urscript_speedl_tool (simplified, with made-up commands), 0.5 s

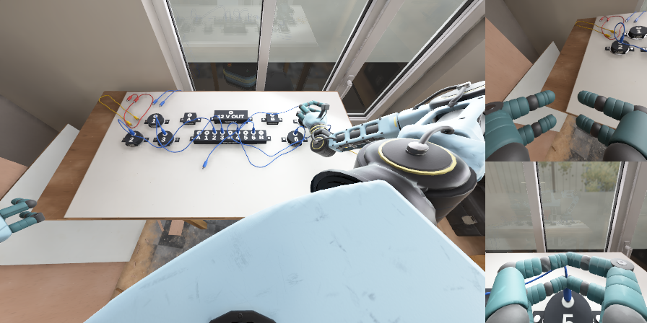R 282 479 538, -1 3 100, 100 0 1, 0, tips 19 -5 106, 19 4 109, -19 6 110, -19 -5 109. L -546 393 89, -40 62 68, 92 23 32, 26, tips 19 21 109, 19 -21 109, -19 -21 109, -19 21 109. Base. Head -30 61. Camera 575, 0 88 48, 100 0 0

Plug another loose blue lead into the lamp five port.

right: speedl(in_tool([-0.011, 0.000, -0.002, 0.00, 0.00, 0.00]), a=5)
right: rq_move(254)
right: set_thumb([0.000, 0.000, 0.000])
right: set_index([0.000, -0.001, -0.003])
right: set_middle([0.000, 0.000, 0.000])
right: set_ring([0.000, 0.000, 0.000])
left: speedl(in_tool([-0.001, -0.001, -0.002, 0.00, 0.00, 0.00]), a=5)
left: rq_move(197)
left: set_thumb([0.000, 0.000, 0.000])
left: set_index([0.000, 0.000, 0.000])
left: set_middle([0.000, 0.000, 0.000])
left: set_ring([0.000, 0.000, 0.000])
set_base([0.000, 0.000, 0.000])
set_head([0.00, 0.00])
